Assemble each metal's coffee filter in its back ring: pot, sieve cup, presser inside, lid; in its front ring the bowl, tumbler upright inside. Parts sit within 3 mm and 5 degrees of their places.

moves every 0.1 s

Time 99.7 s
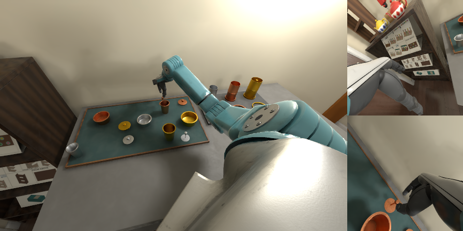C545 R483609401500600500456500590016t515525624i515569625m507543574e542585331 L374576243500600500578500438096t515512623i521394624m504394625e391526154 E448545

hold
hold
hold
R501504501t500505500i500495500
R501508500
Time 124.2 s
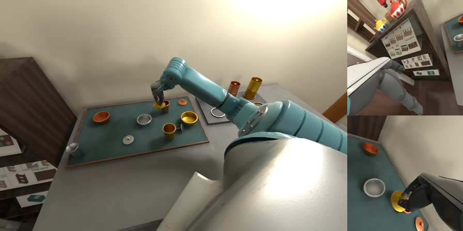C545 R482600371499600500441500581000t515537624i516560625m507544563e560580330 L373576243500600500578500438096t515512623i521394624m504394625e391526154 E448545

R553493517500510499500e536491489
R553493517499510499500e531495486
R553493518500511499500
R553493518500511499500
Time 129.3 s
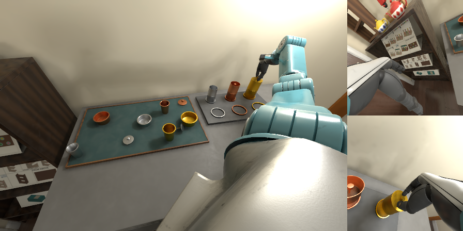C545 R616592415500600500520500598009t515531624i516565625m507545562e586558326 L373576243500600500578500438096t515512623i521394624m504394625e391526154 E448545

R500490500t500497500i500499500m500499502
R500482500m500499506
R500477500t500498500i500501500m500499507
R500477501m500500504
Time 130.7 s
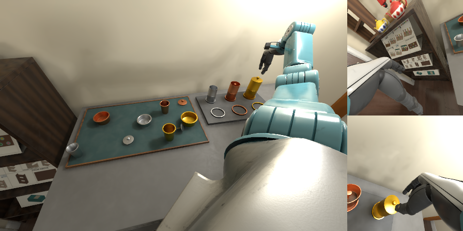C545 R616581415500600500520500598020t515523626i515573627m506543580e586553327 L373576243500600500578500438096t515512623i521394624m504394625e391526154 E448545

Rt500469497m497560539
Ri504516496m499553519
Ri503507498
Rm501511499
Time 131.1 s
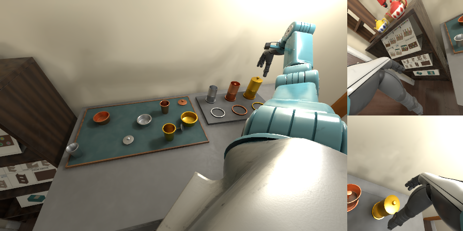C545 R616581415500600500520500598096t515489623i521604625m504603626e586553327 L373576243500600500578500438096t515512623i521394624m504394625e391526154 E448545

hold
hold
hold
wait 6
R493502496500499500500t500503501i500496501m500497500
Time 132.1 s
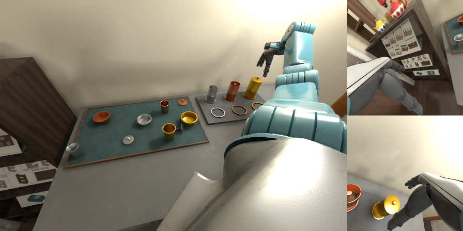C545 R616581415500600500520500598096t515488623i521606624m504607625e586553327 L373576243500600500578500438096t515512623i521394624m504394625e391526154 E448545

R485504492500498500500m500496500e505518491
R475506487500495500500t500503501e507525485
R467507482499492500500
R458510477499489501500
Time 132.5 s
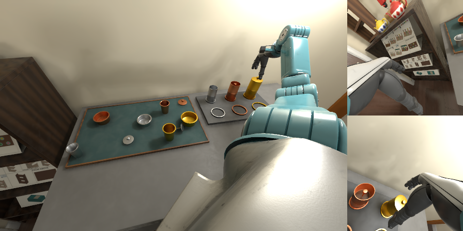C545 R606582410501600500513500599096t515491624i521602625m504603625e588562322 L373576243500600500578500438096t515512623i521394624m504394625e391526154 E448545

R452511475500487501500
R449512474500486501500
R449512473499485501500
R449512473499484501500
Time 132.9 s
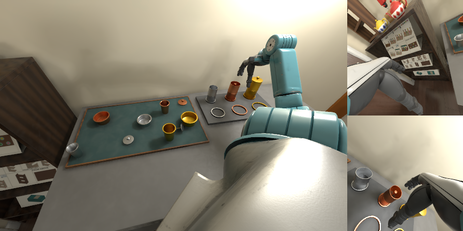C545 R586587399500600501494499600096t515491624i521602625m504603625e588575313 L373576243500600500578500438096t515512623i521394624m504394625e391526154 E448545

R449511474499483501500
R449511474499483501500
R449512474499483501500
R449512473499482501500
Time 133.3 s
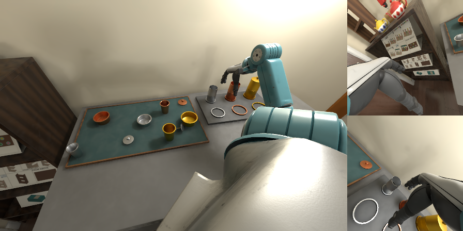C545 R565592388500600500471500596096t515491624i521602625m504603625e585583308 L373576243500600500578500438096t515512623i521394624m504394625e391526154 E448545

R448511473500482501500
R448511474500483501500e497509492
R449512474499484500500e497507494
R449512474499484500500
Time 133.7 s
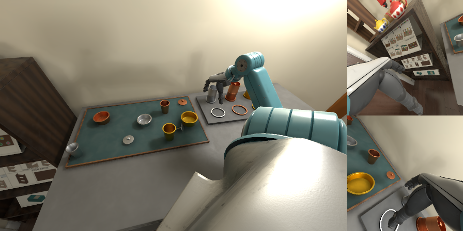C545 R544597377501600500449500586096t515491624i521602625m504603625e584587304 L373576243500600500578500438096t515512623i521394624m504394625e391526154 E448545

R449512474500485501500
R452513475500486501500
R456516477499487501500
R467521483499490501500
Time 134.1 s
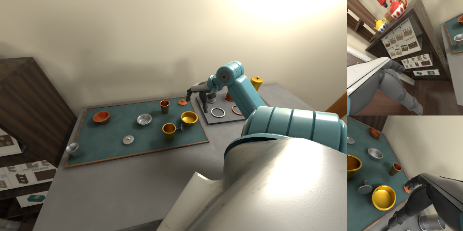C545 R524602367501600500433500574096t515491624i521602625m504603625e581591303 L373576243500600500578500438096t515512623i521394624m504394625e391526154 E448545

R478524489500493501500
R490522494500496500500
R497516498500498500500
R500509500
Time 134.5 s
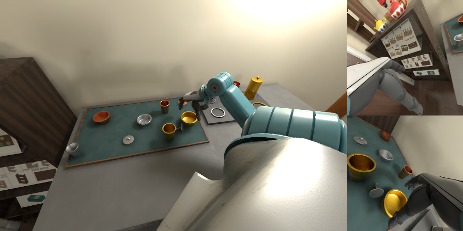C545 R518611364500600500428500569096t515491624i521602625m504603625e579593300 L373576243500600500578500438096t515512623i521394624m504394625e391526154 E448545

hold
R500501500
hold
hold
R500506500t500505500i500494500m500495500
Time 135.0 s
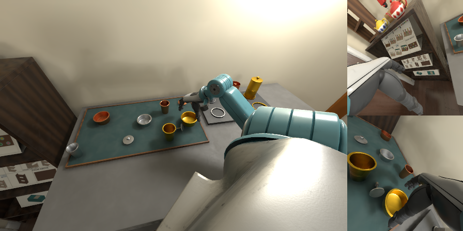C545 R518612364500600500428500569096t515491624i521602625m504603625e579594300 L373576243500600500578500438096t515512623i521394624m504394625e391526154 E448545

R500512500
R500517500t500505500i500495500m500495500
R500517501t500504500i500495500m500495500
R500515500t500505500i500495500m500495500
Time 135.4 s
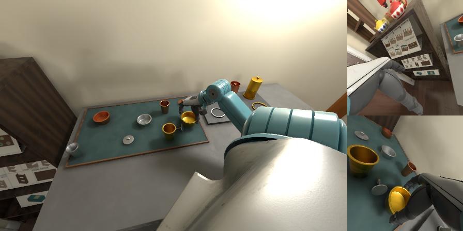C545 R518618364500600500428500569083t515497624i521595625m504597625e579595297 L373576243500600500578500438096t515512623i521394624m504394625e391526154 E448545

R500511500t500505500i500495500m500495500
Rt500499500i500495500m500495500
Ri500501500m500495500
R500500500m500495500
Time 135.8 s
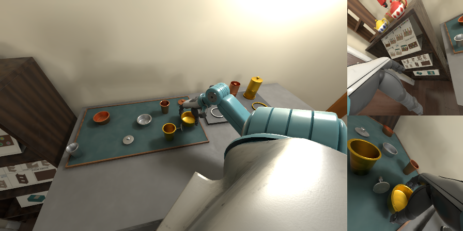C545 R518621364500600500428500569078t515498624i521591625m504590625e579596296 L373576243500600500578500438096t515512623i521394624m504394625e391526154 E448545

Ri500502500m500495500
Rm500499500
Rt500507501i500495500m500499500
Rt500513501i500491500m500497499
Rt500518501i500489500m500495499
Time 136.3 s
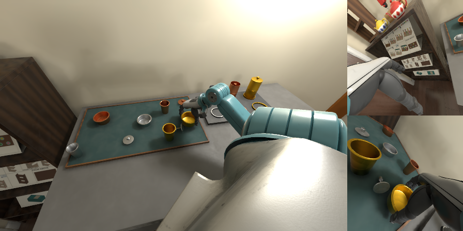C545 R518621364500600500428500569075t515499625i521590625m504588625e579596296 L373576243500600500578500438096t515512623i521394624m504394625e391526154 E448545

Rm500494500
Rt501516500i499490500m500492499
R500497500
R500493500i499489500m500492499
